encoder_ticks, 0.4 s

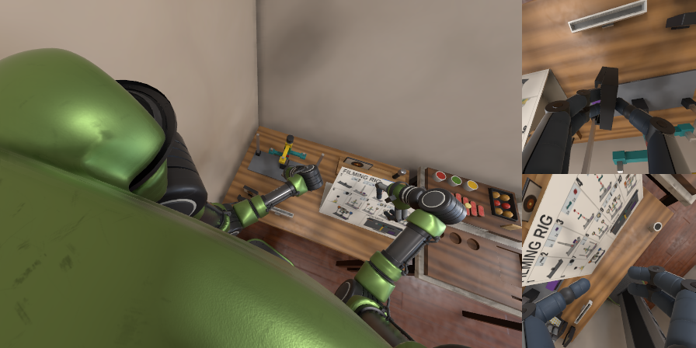R joints 6 5 113 31 -93 126, 524 -219 320, 5 -6 -100, -58 -81 2, 46, tips 0 -32 129, 12 31 131, -12 31 131. L joints -25 -1 96 -41 -101 -70, 463 128 184, 17 -1 -99, 5 100 0, 12, tips 0 14 144, 12 -15 146, -12 -15 146. Torso joints 825. Base. Camera 84 35 1029, 35 26 -90, 58 -81 0
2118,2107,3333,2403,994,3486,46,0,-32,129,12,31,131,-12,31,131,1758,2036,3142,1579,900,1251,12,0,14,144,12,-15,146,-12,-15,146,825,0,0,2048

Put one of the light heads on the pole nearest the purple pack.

2118,2107,3333,2403,994,3486,46,0,-33,129,12,31,130,-12,30,130,1759,2121,3131,1591,996,1032,0,0,-8,134,12,5,137,-12,5,137,825,0,0,2048
